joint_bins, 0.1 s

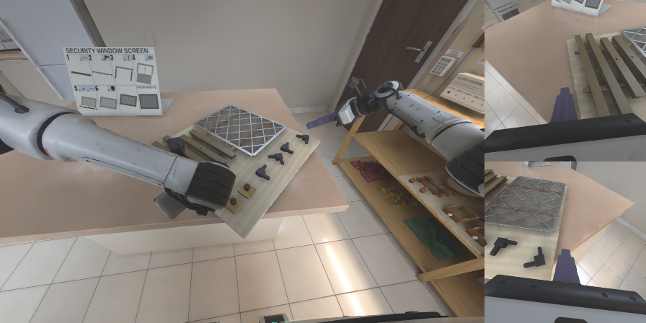R joints 78 42 -71 37 -64 63 -61, 717 -347 941, 50 52 -69, 71 -70 0, 0. L joints 101 15 -110 121 -112 110 150, 432 157 940, 51 51 -69, 71 -70 1, 0. Torso joints 346. Base. Head -5 45. Camera 151 -7 1317, 70 -6 -71, -9 -100 0

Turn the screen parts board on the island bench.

126 129 128 130 128 126 128 0 128 126 125 127 128 125 129 0 128 128 128 128 128 128
